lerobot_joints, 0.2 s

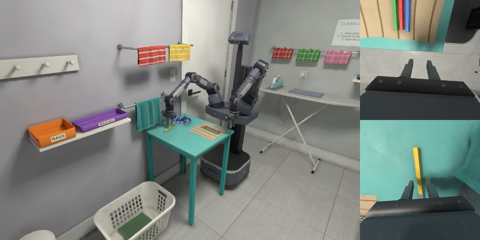R joints -3 62 -16 58 -7 60 -14, 630 -249 38, 0 0 -100, 22 -98 0, 33. L joints -2 24 1 127 -37 36 -58, 351 204 78, 0 0 -100, -100 3 0, 36. Torso joints 442. Base. Camera 1764 925 796, -67 -62 -40, -68 73 1
{"right_j1.pos": -2.7, "right_j2.pos": 61.8, "right_j3.pos": -15.9, "right_j4.pos": 57.5, "right_j5.pos": -6.9, "right_j6.pos": 60.1, "right_j7.pos": -13.8, "right_grip.pos": 30, "left_j1.pos": -1.5, "left_j2.pos": 23.6, "left_j3.pos": 0.7, "left_j4.pos": 127.1, "left_j5.pos": -36.7, "left_j6.pos": 35.6, "left_j7.pos": -58.1, "left_grip.pos": 33, "t1.pos": 441.9, "forward.pos": 0.0, "left.pos": 0.0, "turn_left.pos": 0.0}

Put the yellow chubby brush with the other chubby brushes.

{"right_j1.pos": -2.2, "right_j2.pos": 63.1, "right_j3.pos": -15.8, "right_j4.pos": 57.4, "right_j5.pos": -6.9, "right_j6.pos": 58.8, "right_j7.pos": -13.8, "right_grip.pos": 27, "left_j1.pos": -1.5, "left_j2.pos": 23.6, "left_j3.pos": 0.7, "left_j4.pos": 127.1, "left_j5.pos": -36.7, "left_j6.pos": 35.7, "left_j7.pos": -58.1, "left_grip.pos": 33, "t1.pos": 441.9, "forward.pos": 0.2, "left.pos": -0.2, "turn_left.pos": 0.0}
